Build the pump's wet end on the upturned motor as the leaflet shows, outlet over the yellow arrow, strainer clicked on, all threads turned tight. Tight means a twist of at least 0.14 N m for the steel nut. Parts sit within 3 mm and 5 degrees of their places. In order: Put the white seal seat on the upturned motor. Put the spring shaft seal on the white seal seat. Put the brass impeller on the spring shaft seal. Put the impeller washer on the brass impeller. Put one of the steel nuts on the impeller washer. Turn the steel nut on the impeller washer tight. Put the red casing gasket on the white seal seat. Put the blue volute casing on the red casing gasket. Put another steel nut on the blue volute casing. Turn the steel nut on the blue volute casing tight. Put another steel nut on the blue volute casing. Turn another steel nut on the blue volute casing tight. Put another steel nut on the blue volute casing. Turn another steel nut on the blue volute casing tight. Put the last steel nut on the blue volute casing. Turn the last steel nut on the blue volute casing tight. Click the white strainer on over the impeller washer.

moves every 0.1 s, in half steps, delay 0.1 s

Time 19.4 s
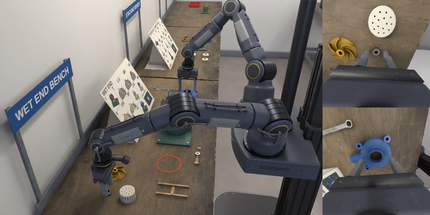C531 R531704636500600500596500472076e587591628 L441716456500600500481500402043e513626452

L500510500
L501510498
L501510498
L501510498
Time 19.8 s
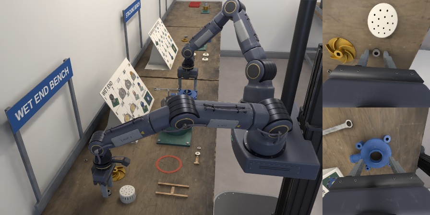C531 R531704636500600500596500472076e587591628 L441718456500600500481500402043e513627452

L501510498
hold
L503502500
hold
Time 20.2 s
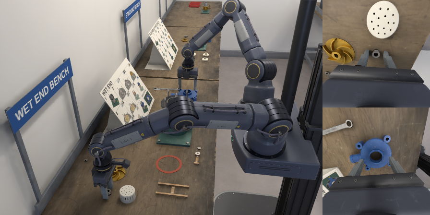C531 R531704636500600500596500472076e587591628 L441720456500600500481500402043e513629453

hold
L501498498502500501476
hold
hold
hold
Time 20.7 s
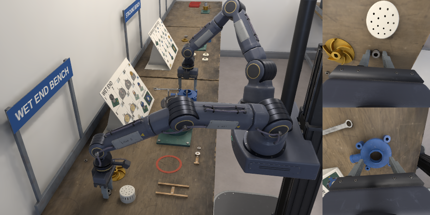C531 R531704636500600500596500472076e587591628 L441720456500600500481500402029e513629452

hold
L503498500
L504494501500500500496
L506470505
L510444513
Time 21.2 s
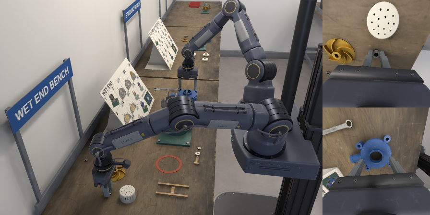C531 R531704636500600500596500472076e587591628 L441720456500600500481500402022e513628452

L526420534500502500500
L541408557
L551408570
L559414577e539420516
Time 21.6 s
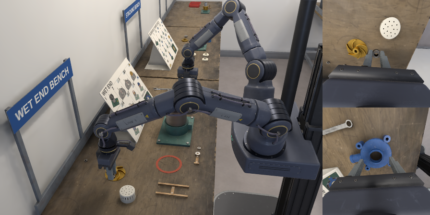C531 R531704636500600500596500472076e587591628 L447703465499600500480500402022e517614453

L563418583
L564424586500502497500
L566428590
L567432592
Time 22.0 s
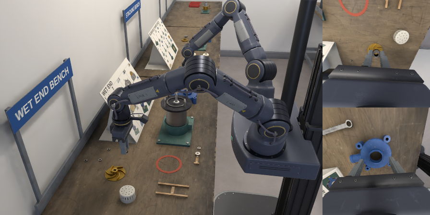C531 R531704636500600500596500472076e587591628 L460686482500600500480500402022e526597458

L569436593
L569440593500502500500
L570442597
L572446598
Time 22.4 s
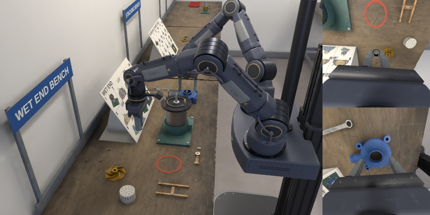C531 R531704636500600500596500472076e587591628 L474673502500600499479499402022e535586464

L572452598501502498500
L570458597
L574464602
L575470604
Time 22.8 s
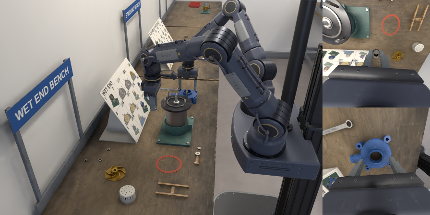C531 R531704636500600500596500472076e587591628 L488664523500600500478500402022e542580472

L575478604
L574486602500502500500
L569498593e505504551
L562508582
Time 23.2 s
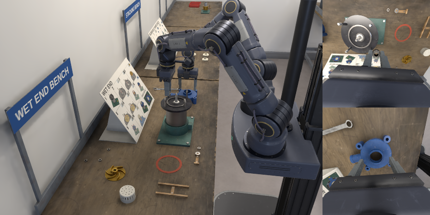C531 R531704636500600500596500472076e587591628 L504660546500600499477499403022e546578482

L544510560
L531510541
L516506518
hold
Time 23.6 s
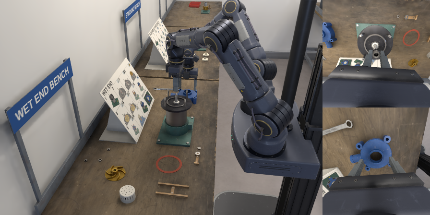C531 R531704636500600500596500472076e586591628 L512662558500600499477499403022e547579491

hold
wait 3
L501498496
hold
hold
